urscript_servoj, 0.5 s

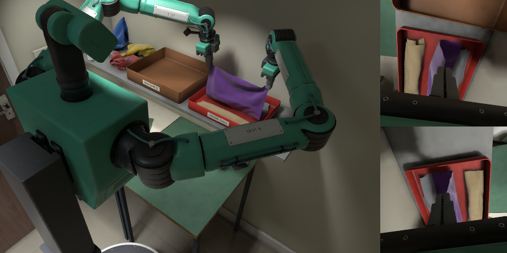R joints 100 44 -87 84 -87 91 -49, 697 -278 1352, 17 7 -98, -99 1 -17, 2. L joints 120 9 -120 74 -60 69 -35, 696 3 1346, 17 -7 -98, 99 2 17, 2. Torso joints 874. Base. Camera -263 -590 1960, 61 44 -66, 60 -80 3
servoj([1.7484, 0.7673, -1.5148, 1.4657, -1.5213, 1.5799, -0.8570]) # right
rq_move(251) # right
servoj([2.0871, 0.1649, -2.0896, 1.2908, -1.0546, 1.1998, -0.6103]) # left
rq_move(251) # left
set_torso([0.874])
set_base([0.000, 0.000, 0.0000])

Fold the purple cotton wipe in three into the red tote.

servoj([1.7504, 0.7855, -1.5351, 1.4974, -1.4992, 1.5791, -0.8431]) # right
rq_move(255) # right
servoj([2.0858, 0.1764, -2.0919, 1.3309, -1.0499, 1.1934, -0.5898]) # left
rq_move(255) # left
set_base([0.000, 0.000, -0.0001])
